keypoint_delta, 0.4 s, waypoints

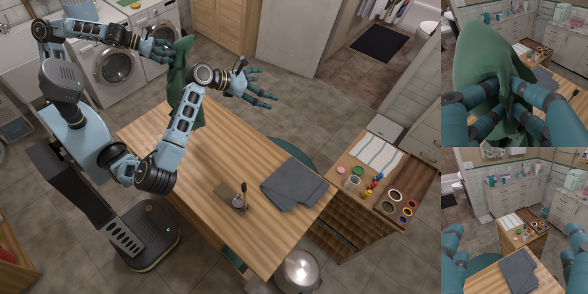R 141 574 628, 90 38 21, 23 -1 -97, 112, tips 19 -66 131, 19 66 131, -19 66 131, -19 -66 131. L -195 667 915, 90 43 1, 1 0 -100, 0, tips 19 -2 129, 19 -19 129, -19 -14 132, -19 3 131. Base. Camera 1334, 0 82 57, 100 -1 0

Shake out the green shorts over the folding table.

R500500500t500500500i500500500m500500500r500500500 L499499500501500504501500495t500480486i500531484m500539474r500467474 B500500500
